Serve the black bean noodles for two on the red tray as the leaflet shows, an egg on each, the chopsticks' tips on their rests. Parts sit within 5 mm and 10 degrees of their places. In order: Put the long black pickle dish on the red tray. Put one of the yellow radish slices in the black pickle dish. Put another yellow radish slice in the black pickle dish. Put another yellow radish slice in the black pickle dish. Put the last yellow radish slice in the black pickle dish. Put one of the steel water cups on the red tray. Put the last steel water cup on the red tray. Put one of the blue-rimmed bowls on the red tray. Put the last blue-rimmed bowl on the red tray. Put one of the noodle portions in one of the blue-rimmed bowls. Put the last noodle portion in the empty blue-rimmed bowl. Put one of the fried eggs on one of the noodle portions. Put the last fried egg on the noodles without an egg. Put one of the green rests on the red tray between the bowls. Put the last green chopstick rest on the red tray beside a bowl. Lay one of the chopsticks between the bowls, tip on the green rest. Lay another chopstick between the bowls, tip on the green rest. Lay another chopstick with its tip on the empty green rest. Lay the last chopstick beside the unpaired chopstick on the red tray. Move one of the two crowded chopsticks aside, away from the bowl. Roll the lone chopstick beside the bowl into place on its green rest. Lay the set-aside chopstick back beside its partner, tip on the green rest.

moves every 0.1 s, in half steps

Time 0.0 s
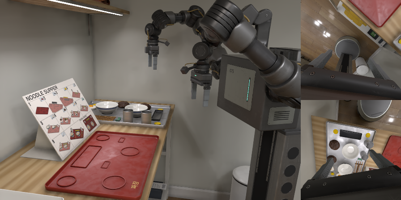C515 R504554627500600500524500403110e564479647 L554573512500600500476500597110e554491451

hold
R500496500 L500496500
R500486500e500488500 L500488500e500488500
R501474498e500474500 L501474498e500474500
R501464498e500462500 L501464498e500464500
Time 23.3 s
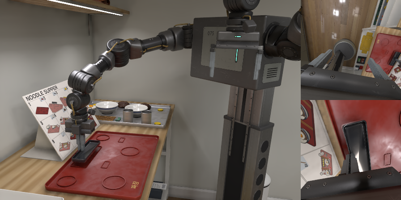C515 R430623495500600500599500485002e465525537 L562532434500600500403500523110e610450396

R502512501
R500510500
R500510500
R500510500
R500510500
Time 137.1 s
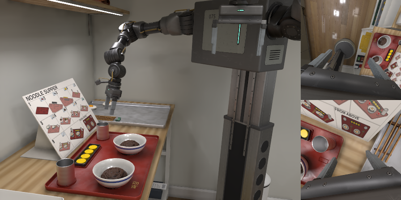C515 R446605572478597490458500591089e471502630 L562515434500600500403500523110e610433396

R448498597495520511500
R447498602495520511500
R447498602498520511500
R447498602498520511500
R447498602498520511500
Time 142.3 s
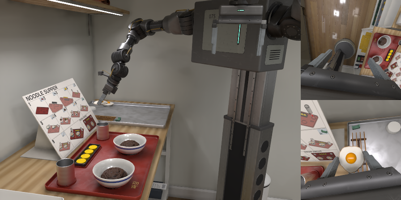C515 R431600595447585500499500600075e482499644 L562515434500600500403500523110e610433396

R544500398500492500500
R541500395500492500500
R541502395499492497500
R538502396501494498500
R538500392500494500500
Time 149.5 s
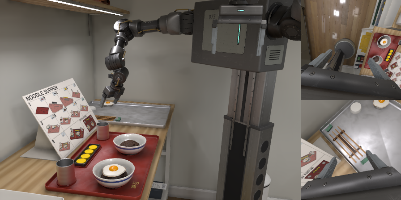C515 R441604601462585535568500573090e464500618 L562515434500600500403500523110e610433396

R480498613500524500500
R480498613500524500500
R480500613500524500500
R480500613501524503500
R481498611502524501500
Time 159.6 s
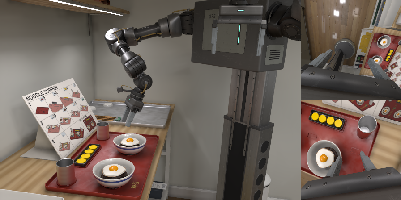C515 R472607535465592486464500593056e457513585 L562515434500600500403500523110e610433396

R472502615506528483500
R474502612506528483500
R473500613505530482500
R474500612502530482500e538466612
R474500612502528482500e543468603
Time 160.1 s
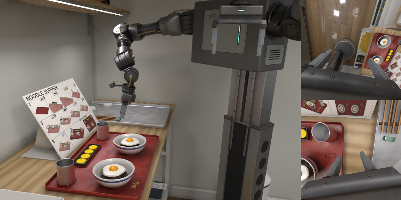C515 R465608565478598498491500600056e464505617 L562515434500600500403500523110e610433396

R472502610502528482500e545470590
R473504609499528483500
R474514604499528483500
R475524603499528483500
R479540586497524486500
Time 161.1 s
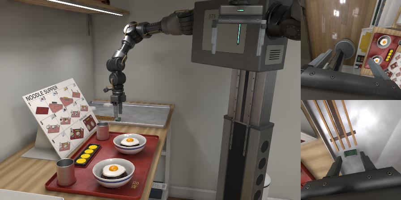C515 R455622604500600500525500597056e476503637 L561515434500600500403500523110e610433396

hold
R500500500500502500500
R500500500
hold
R500502500
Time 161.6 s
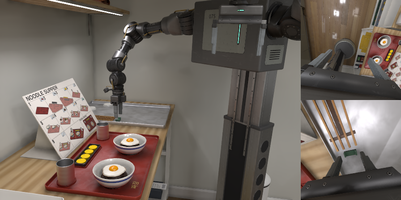C515 R455622604500600500526500597056e476504637 L562515434500600500403500523110e610433396

R498512499
R498524499
R500526500500502500500
R500522500
R500514500
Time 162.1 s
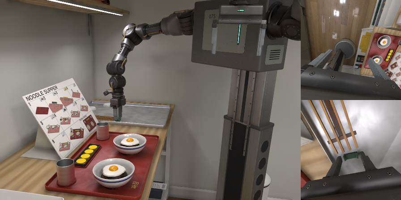C515 R455627604500600500527500596056e475507634 L562515434500600500403500523110e610433396

hold
hold
R501500498500500500479
hold
R500502500
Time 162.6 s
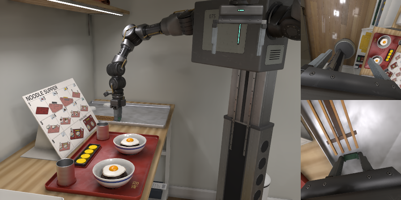C515 R455628604500600500527500596044e475507633 L562515434500600500403500523110e610433396

hold
hold
hold
R500486500
R501466498
R501444491
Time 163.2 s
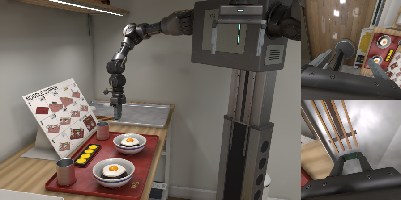C515 R455625603500600500527500596043e476505635 L561515434500600500403500523110e610433396

R501428479
R500422455500498500500e498470503
R504428431e481476481
R502442411501498498500e468488461
R501460401501496498500
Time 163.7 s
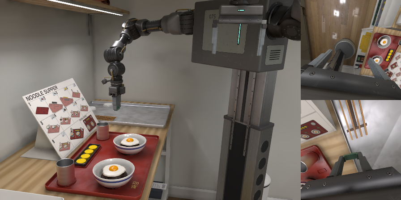C515 R455605587500600500525500597043e474498635 L562515434500600500403500523110e610433396

R504476393
R504486393500498500500
R503492391500496500500
R503496391e455506403
R505500392500498500500
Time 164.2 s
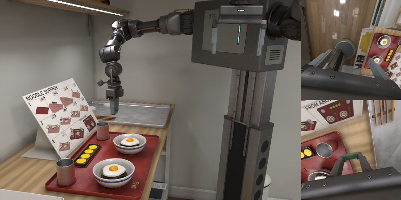C515 R456602558500600500523500597043e462501612 L562515434500600500403500523110e610433396

R503500391500498500500
R505500392500496500500
R504500393500496500500
R504500393
R504498393500498500500
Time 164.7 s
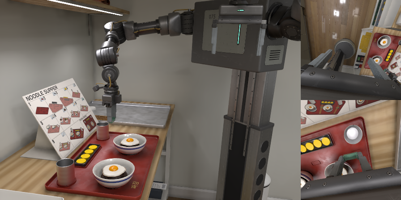C515 R457603529500600500520500598043e455504585 L562515434500600500403500523110e610433396

R504498389499496502500
R502500392499496502500e506502394
R505504392e512502392
R504506393500498500500
R504514393500496500500
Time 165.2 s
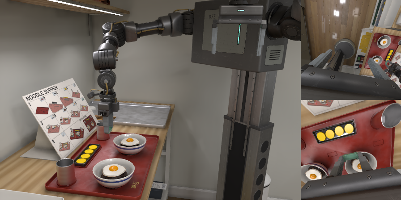C515 R458603503500600500518500598043e458505556 L562515434500600500403500523110e610433396

R504524396
R505540403499498502500
R503554414499498502500
R501566435
R501568458499498502500
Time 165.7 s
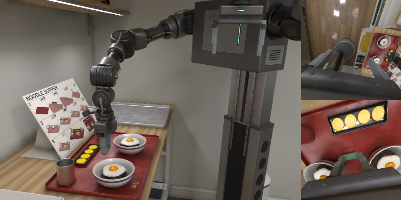C515 R459617477500600501515499599043e471515530 L562515434500600500403500523110e610433396

R498560480
R497544493
R499522502
hold
hold
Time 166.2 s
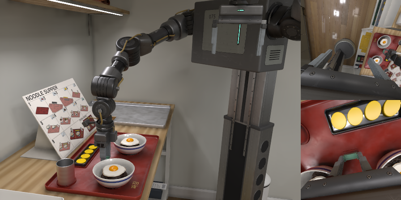C515 R459624476500600500515500599043e477522524 L562515434500600500403500523110e610433396

R499500502
R500502500
R500506500
R499510502
R497510501
R498510499
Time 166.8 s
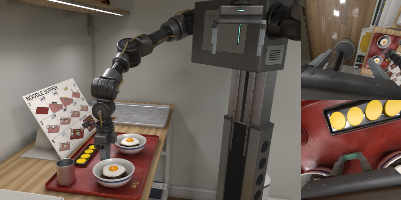C515 R459626476500600500515500599043e479523523 L562515434500600500403500523110e610433396

R500508500
R502506501
R500504500
hold
R502500501
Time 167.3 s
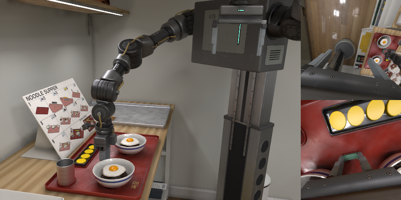C515 R458628476500600500515500599043e480524523 L562515434500600500403500523110e610433396

hold
hold
hold
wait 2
R500500500500500500510
R500500500500500500507
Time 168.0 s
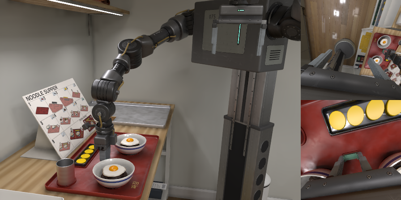C515 R459628476500600500515500599043e479524523 L562515434500600500403500523110e610433396

hold
hold
hold
hold
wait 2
R500482500
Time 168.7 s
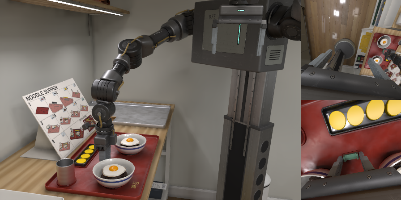C515 R459627476500600500515500599050e479524523 L562515434500600500403500523110e610433396

R500460500500500500506
R499436502
R498420506
R497402508
R498392511500500500500
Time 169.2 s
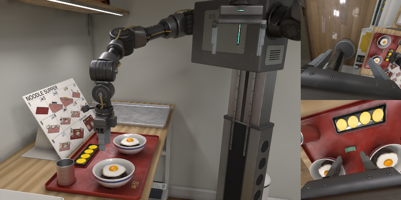C515 R458607477499600500515500599056e470512530 L562515434500600500403500523110e610433396

R499388516e463422531
R500388522502500501500e470406528
R500390531501498503500e472396532
R499394539501498503500e478394538 Le502502501
R498402551501500503500e483404546
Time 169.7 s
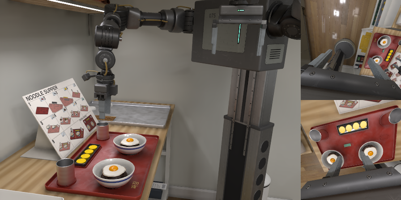C515 R458578485496600500514501599056e462487539 L562516434500600500403500523110e610432396

R497408564502500504500e486406560
R494416577502498504500e488410571
R494434591504498505500e488434582
R492450602503498507500e488454590
R488468608502498508500
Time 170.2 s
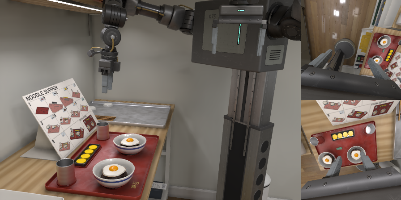C515 R457560507490599501512501599056e458468560 L562515434500600500403500523110e610433396

R483484612504498509500
R480496613504496509500
R478500609501496510500
R472500610501498510500e507498609
R466500609502498511500e512502607
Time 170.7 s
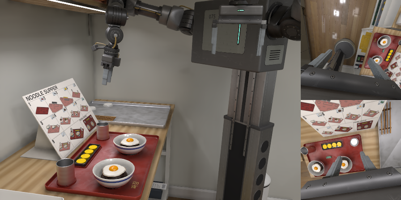C515 R450559537481598501510501600056e458466588 L562515434500600500403500523110e610433396

R461498606502498511500e517512603
R455498604502498511500e523518609
R448500600502496511500e529520604
R442500596502496511500e533524597
R437500595501498510500e538526593
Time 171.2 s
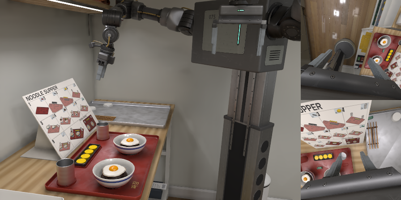C515 R437559564471596502506500600056e464471616 L562515434500600500403500523110e610433396

R432498592501498510500e537536583
R429498590502498511500e537538573
R424500587502498511500e533534559
R420500582500498512500e531524548
R417498578500498512500
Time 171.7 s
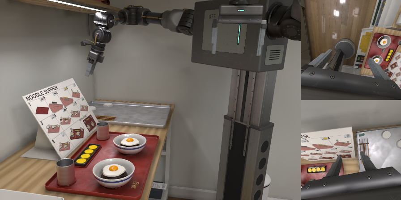C515 R416559588463593501504500600056e474480635 L562515434500600500403500523110e610433396

R415496574501496513500
R412498572501496513500
R410498571500498512500
R408498570500498512500
R415506562501498510500
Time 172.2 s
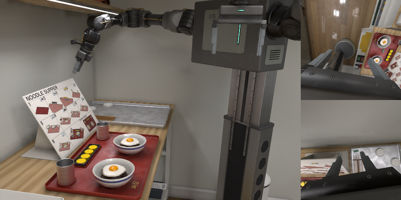C515 R396558605455589501502500600056e476483638 L562515434500600500403500523110e610433396

R445544538500498507500
R477586514e485534486
R494608498501500503500
R499614494
R502614494
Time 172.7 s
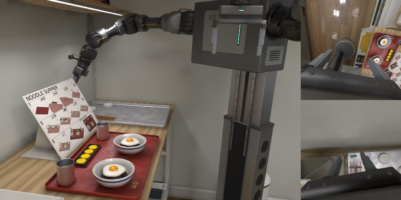C515 R388583611452588501501499600056e472491633 L562515434500600500403500523110e611433396

R502612494
R502614494
R502614494
R502608494
R502594494
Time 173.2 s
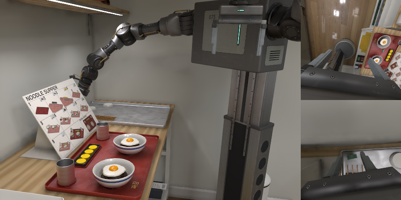C515 R388612611452588501501499600056e467506622 L562515434500600500403500523110e610433396

R503572492
R504550493
R503526495
hold
hold
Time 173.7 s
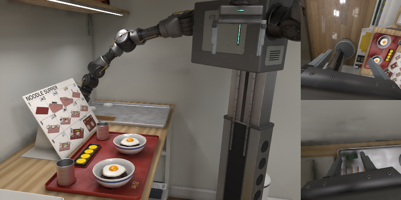C515 R388620611452588501501500600056e466515616 L562515434500600500403500523110e610433396

hold
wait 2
R498514499
R498526499500498500500
R498528499
R500522500
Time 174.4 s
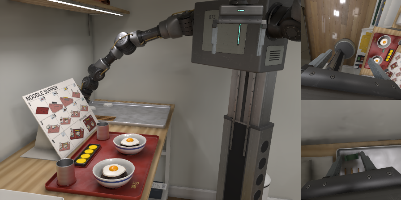C515 R388625610452588500500500600056e466519613 L562515434500600500403500523110e610433396

R500514500
R500506500
hold
hold
R500500500500500500479
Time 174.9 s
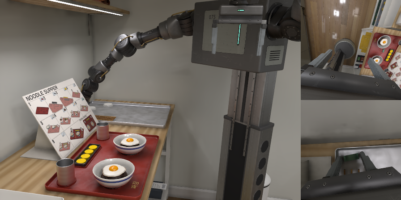C515 R388627610452588500500500600056e466521612 L562515434500600500403500523110e610433396

hold
hold
hold
hold
hold
R502484501
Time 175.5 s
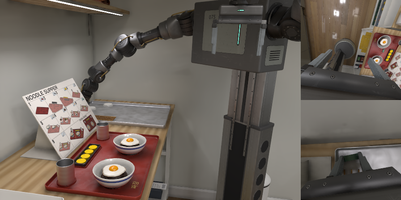C515 R388627610452588500500500600043e466521612 L562515434500600500403500523110e610433396

R508468503500500500490
R531458508
R560458514500502500500
R584464520
R599474523
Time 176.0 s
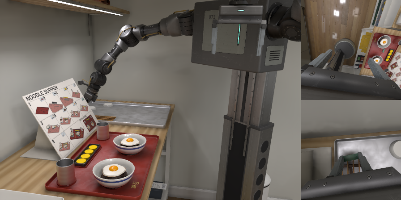C515 R402617614452588501501499600043e470508627 L562515434500600500403500523110e610433396

R608482524498502499500
R609486522
R609490519500502500500
R607494518500502500500
R610496513
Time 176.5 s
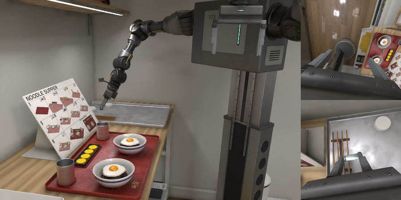C515 R431614619452588502503500600043e485500646 L562515434500600500403500523110e610433396

R609496508498504499500
R610498499
R606500489500504500500
R604500474
R597502455500504500500
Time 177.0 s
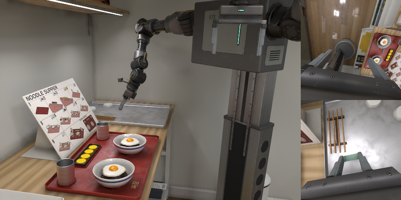C515 R460613616452588503507500600043e492497653 L562515434500600500403500523110e610433396

R584502435
R567502417500504500500
R545502403500504500500
R530502401500504500500
R518502416
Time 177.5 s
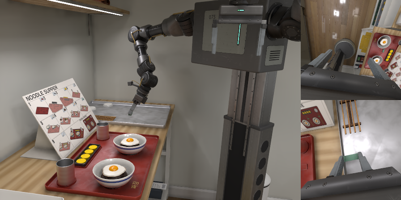C515 R474614593452588505510500599043e482508642 L562515434500600500403500523110e610433396

R505502439
R503502450499502497500
R503502454
R500504455e436530377
R495504452503502499500
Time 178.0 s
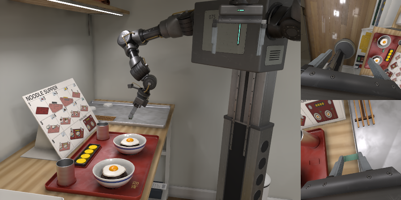C515 R475614578453588503510502599043e469516621 L562515434500600500403500523110e610433396

R487504446503504502500
R488506445e464530359
R487508428e470510346
R484510409503504499500e476490333
R482512398e488486355
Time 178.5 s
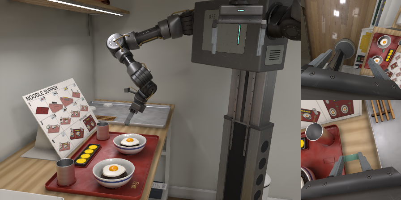C515 R471615558452588506513501599043e459520582 L562515434500600500403500523110e610433396

R481514393503504499500e502496390
R483520404e509506423
R484526417e512512441
R489530443e511516464
R494530468497500501500e509516482
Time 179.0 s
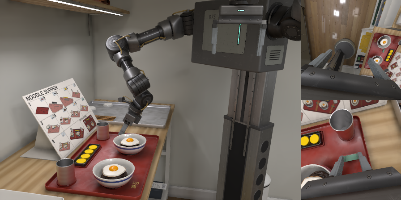C515 R467622536453588508515499599043e461522561 L562515434500600500403500523110e610433396

R498520485e506512494
hold
hold
hold
hold
R500506500
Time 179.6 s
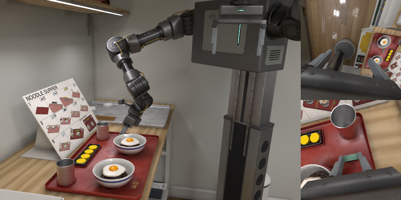C515 R467624535452588507514500599043e462523560 L562515434500600500403500523110e610433396

R500510500
R500512500
R500510500
R502508501
hold
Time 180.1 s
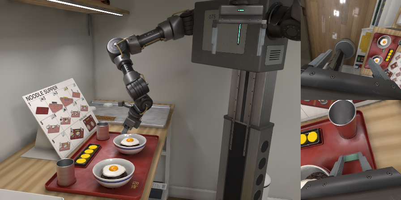C515 R467626535452587506515501599043e463525560 L562515434500600500403500523110e610433396

R500500500
hold
hold
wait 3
R502492501
R500486500
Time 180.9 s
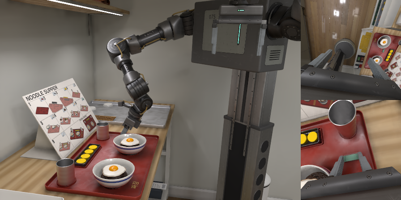C515 R467626535452588507514500599043e462525560 L562515434500600500403500523110e610433396

R500488500
hold
hold
hold
R499502502501502498500
R499508502
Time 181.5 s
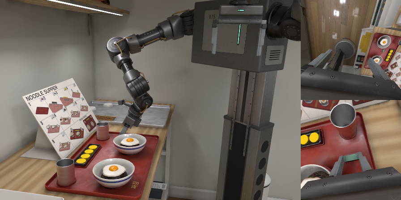C515 R467624535453588507515500599043e462524560 L562515434500600500403500523110e610433396

R499510502
R499510502
R500508500
hold
R500500500
